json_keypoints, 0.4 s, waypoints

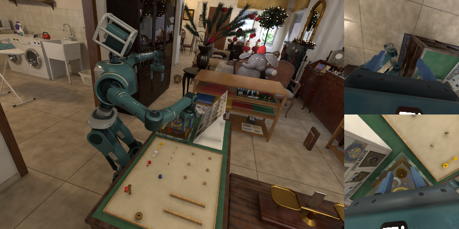R 498 -205 107, 2 3 -100, -80 -60 -3, 48. L 299 360 240, 0 0 -100, 92 -38 0, 86. Base. Camera 281 -1164 714, 10 88 -47, 99 -7 9
{"right": {"points": [495.9, -208.8, 227.1, 525.0, -185.1, 108.3, 471.1, -225.7, 106.1]}, "left": {"points": [298.9, 360.9, 360.2, 347.7, 340.2, 240.2, 249.7, 380.5, 240.2]}, "base": [0.0, 0.0, 0.000]}

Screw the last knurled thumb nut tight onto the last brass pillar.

{"right": {"points": [480.9, -238.3, 258.8, 508.0, -212.2, 139.9, 457.8, -257.3, 137.7]}}
